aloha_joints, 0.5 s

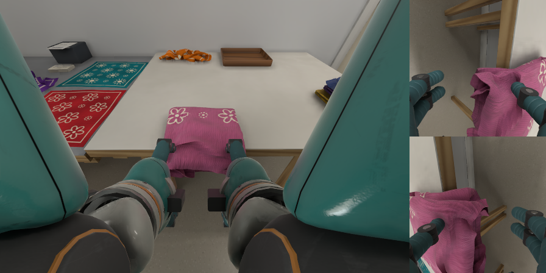R joints 96 15 -125 126 -151 87 152, 334 -50 794, 66 0 -75, -75 -1 -66, 88, tips 0 -53 146, 12 52 147, -12 52 147. L joints 94 18 -126 128 -154 89 150, 334 67 794, 67 1 -74, 74 -2 67, 88, tips 0 53 145, 12 -52 147, -12 -51 147. Torso joints 488. Base. Head 0 45. Camera 189 0 1047, 71 0 -71, 0 -100 0
[1.643, 0.319, -2.197, 2.227, -2.687, 1.548, 2.624, 0.69, 0.000, 0.053, 0.145, 0.012, -0.052, 0.147, -0.012, -0.051, 0.147, 1.670, 0.266, -2.181, 2.192, -2.636, 1.527, 2.655, 0.69, 0.000, -0.053, 0.146, 0.012, 0.052, 0.147, -0.012, 0.052, 0.147, 0.488, 0.000, 0.000, 0.000, 0.002, 0.787]

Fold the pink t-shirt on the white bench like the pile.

[1.675, 0.348, -2.173, 2.247, -2.663, 1.534, 2.602, 0.73, 0.000, 0.056, 0.145, 0.012, -0.055, 0.147, -0.012, -0.054, 0.147, 1.697, 0.297, -2.165, 2.217, -2.628, 1.515, 2.639, 0.73, 0.000, -0.056, 0.146, 0.012, 0.054, 0.147, -0.012, 0.054, 0.147, 0.488, 0.000, 0.000, 0.000, 0.002, 0.785]
